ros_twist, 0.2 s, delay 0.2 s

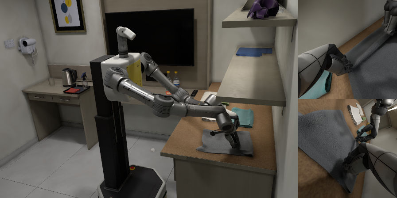R 801 -140 36, 40 0 -92, -15 99 -7, 0, tips 19 52 131, 27 58 135, 5 59 136, -11 49 129. L 771 65 37, 14 1 -99, -99 -9 -14, 0, tips 18 -45 135, 26 -57 137, 6 -59 135, -11 -51 131. Base. Camera 884 -1544 887, -37 86 -36, 93 37 -7

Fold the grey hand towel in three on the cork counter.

right_twist: {linear: {x: 0.000, y: 0.000, z: 0.000}, angular: {x: 0.00, y: 0.00, z: 0.00}}
right_gripper: {position: 0.000}
right_thumb: {thumb_x: -0.017, thumb_y: -0.093, thumb_z: 0.042}
right_index: {index_x: 0.009, index_y: 0.062, index_z: 0.022}
right_middle: {middle_x: 0.004, middle_y: 0.055, middle_z: 0.016}
right_ring: {ring_x: -0.001, ring_y: 0.052, ring_z: 0.007}
left_twist: {linear: {x: 0.000, y: 0.000, z: 0.000}, angular: {x: 0.00, y: 0.00, z: 0.00}}
left_gripper: {position: 0.000}
left_thumb: {thumb_x: -0.015, thumb_y: 0.102, thumb_z: 0.047}
left_index: {index_x: 0.019, index_y: -0.086, index_z: 0.035}
left_middle: {middle_x: 0.002, middle_y: -0.056, middle_z: 0.014}
left_ring: {ring_x: 0.000, ring_y: -0.051, ring_z: 0.008}
cmd_vel: {linear: {x: 0.000, y: 0.000}, angular: {z: 0.00}}
